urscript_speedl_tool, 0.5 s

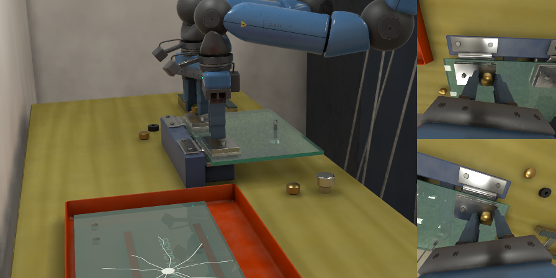R -36 364 1427, 0 100 0, -63 0 77, 35. L 7 364 1241, 0 100 0, -8 0 100, 35. Base. Camera 454, -1 30 96, 100 3 0

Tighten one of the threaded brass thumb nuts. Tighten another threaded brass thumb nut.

speedl(in_tool([0.001, -0.001, 0.000, 0.00, 0.00, -0.61]), a=5) # right
rq_move(165) # right
speedl(in_tool([0.000, 0.000, 0.000, 0.00, 0.00, -0.60]), a=5) # left
rq_move(166) # left
set_base([0.000, 0.000, 0.000])
